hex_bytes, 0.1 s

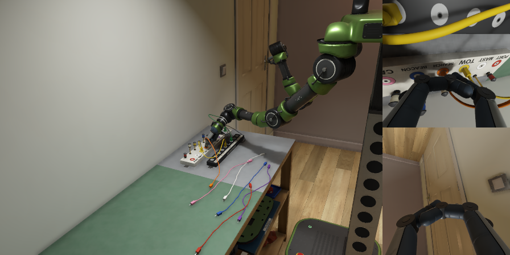R 531 412 2025, -16 53 83, -99 -9 -13, 0, tips 0 -17 145, 12 -21 97, -12 20 147. L 48 774 1583, -51 86 -3, -48 -31 -82, 0, tips 0 18 146, 12 21 97, -12 -20 146. Base. Camera 1624, -3 39 92, 100 7 0

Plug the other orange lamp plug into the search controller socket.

800800800800800800FFF8008008008008008008008008007FE80B7478067BF7B5FFF800800800800800800800800800800800800
